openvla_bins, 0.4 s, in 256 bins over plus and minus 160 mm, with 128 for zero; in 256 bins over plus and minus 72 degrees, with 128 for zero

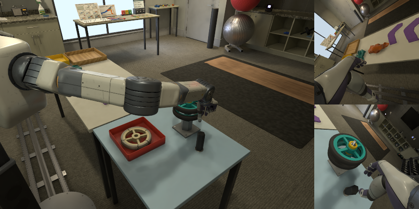R 217 56 961, 0 85 53, 51 -46 73, 47, tips 15 16 124, 23 78 125, 6 78 126, -10 40 66, -22 39 60. L -867 -319 1194, 0 84 54, -40 49 -77, 96, tips 15 12 123, 21 -106 124, 4 -106 125, -13 -107 122, -28 -104 102. Base. Camera 765, 0 -84 -54

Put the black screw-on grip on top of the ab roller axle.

132 166 137 128 110 116 126 128 128 128 128 128 128 128 128 128 128 128 128 128 128 128 128 128 128 128 128 128 255 128 128 128 128 128 128 128 128 128 128 128 128 128 128 128 128 128 128
